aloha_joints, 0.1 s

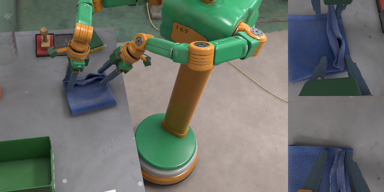R joints 69 54 -62 96 -115 97 74, 429 -275 927, 21 -13 -97, -62 -79 -2, 36. L joints 104 -18 -111 87 -108 45 -101, 337 -202 929, 32 -46 -82, -67 -73 15, 36. Torso joints 796. Camera 959 266 1910, -53 -25 -81, -56 82 11
[1.814, -0.317, -1.939, 1.511, -1.881, 0.784, -1.769, 0.46, 1.213, 0.942, -1.086, 1.673, -2.001, 1.688, 1.290, 0.45, 0.796]

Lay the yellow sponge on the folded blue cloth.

[1.834, -0.308, -1.919, 1.520, -1.858, 0.795, -1.782, 0.46, 1.233, 0.939, -1.079, 1.670, -1.990, 1.711, 1.286, 0.45, 0.796]
